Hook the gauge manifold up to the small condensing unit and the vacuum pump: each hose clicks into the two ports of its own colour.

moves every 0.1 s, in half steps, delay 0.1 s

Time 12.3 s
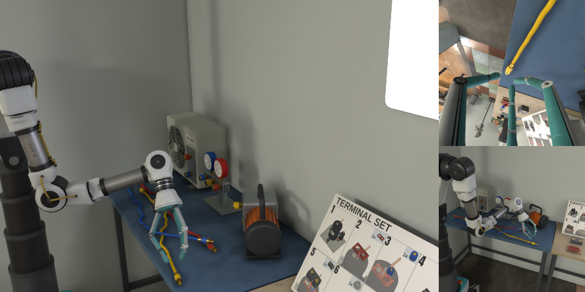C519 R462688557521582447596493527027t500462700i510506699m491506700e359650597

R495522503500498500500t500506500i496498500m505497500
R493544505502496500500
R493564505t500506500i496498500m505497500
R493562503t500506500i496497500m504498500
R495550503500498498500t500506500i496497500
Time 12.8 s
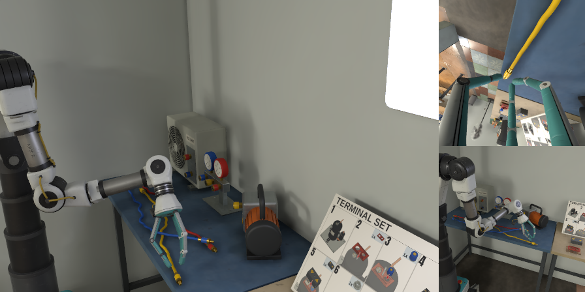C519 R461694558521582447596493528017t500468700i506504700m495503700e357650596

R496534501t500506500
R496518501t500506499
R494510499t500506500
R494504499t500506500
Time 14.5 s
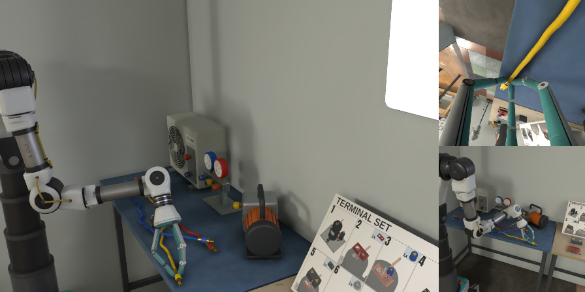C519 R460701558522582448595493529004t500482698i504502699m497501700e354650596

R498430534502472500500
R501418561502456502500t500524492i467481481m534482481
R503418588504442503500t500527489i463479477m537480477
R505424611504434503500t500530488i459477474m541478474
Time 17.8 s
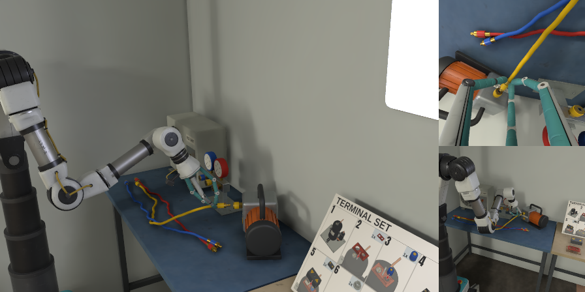C519 R487678626549587509494493600004t500482698i504501699m497500700e372646587

R512500502
R512502502500502500500t500527489i463479477m537480477
R511500504500504500500t500530488i459477474m541478474
R511498506500506500500t500532487i458476473m542477472
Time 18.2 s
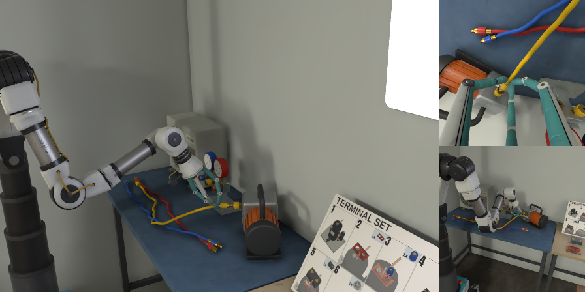C519 R490678625549587509494493600004t500482698i504501699m497500700e374645588

R511494506500506500500
R513492507500506498500m542477472
R516494503500506498500
R520494504
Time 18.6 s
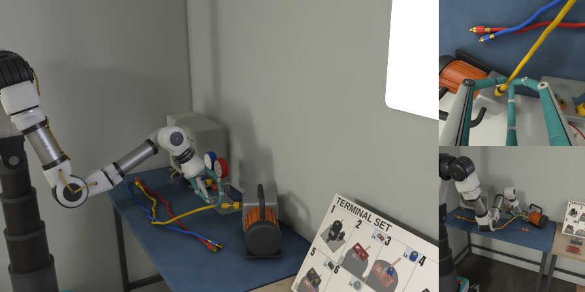C519 R491678626549587507498493600003t500482698i504501699m497501699e375645590

R518496501
R520492502i457476472
R522492500
R526492501e519494510
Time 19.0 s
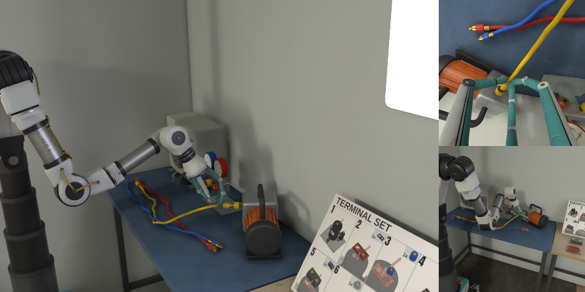C519 R492678626549587506500493600003t500483697i505501700m498501699e377644591

R526494501t500528489i457477473m537478475
R530490504t500524491i460480477m533480479
R534490504t500525491i459479476m534480478
R500498500500500500500t500522493i463481479m530482481
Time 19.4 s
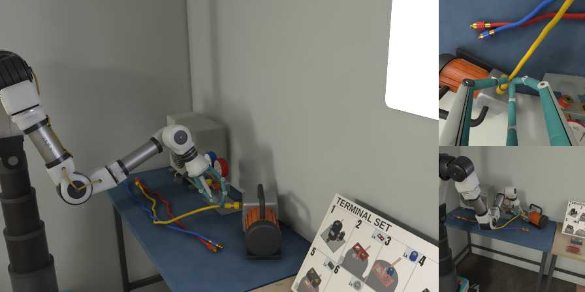C519 R494678626548587506500493600003t500484697i507501701m501500699e379644592

R500498502500498498500t500517495i469485484m524486486
Rt500511498i475489489m517489491
Rt500506500i482493493m511493495
Rt500503500i486495494m507495496
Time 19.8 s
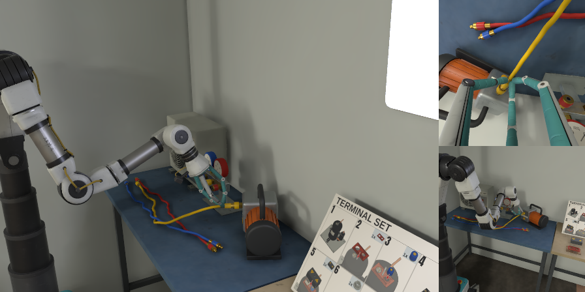C519 R494678626548588506501493600003t500483697i507501701m500500699e379644592

hold
hold
R498498502501498496500m508496497
R496498501
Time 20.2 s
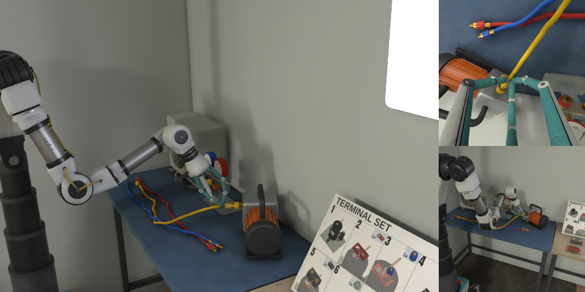C519 R494678627548587506500493600005t500481698i508501701m500500698e379644592

R494498501
hold
hold
Rt500505499
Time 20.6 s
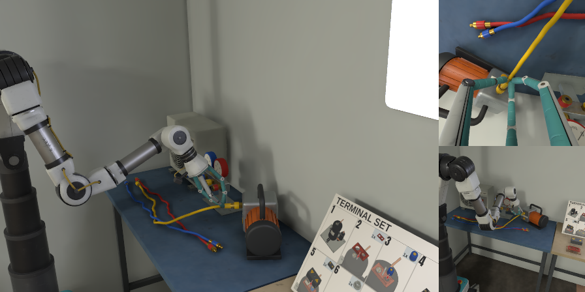C519 R494678627550587507499493600005t500481698i507501701m499499699e377644592

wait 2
Rt500487500i503504499m492506500
hold
Rt500488500
Rt500489500
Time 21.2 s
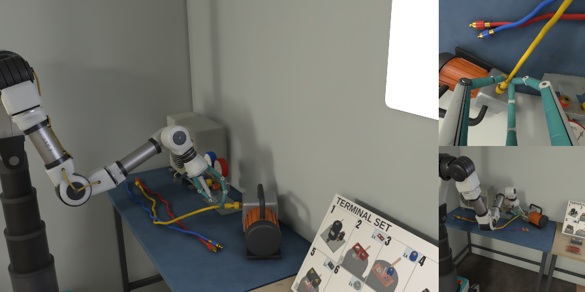C519 R494678627550587507499493600016t500472698i508504699m494503699e377644592

Rt500493501
hold
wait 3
R498486502
R495472503
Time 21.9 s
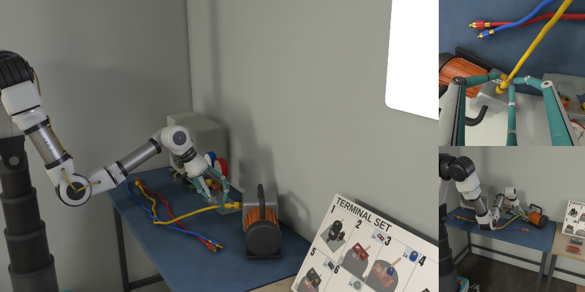C519 R494678627550587507499493600027t500462699i510505700m491505699e377644592

R491456504498496500500
R480446508498492500500
R453444520500482498500
R424452536500470498500
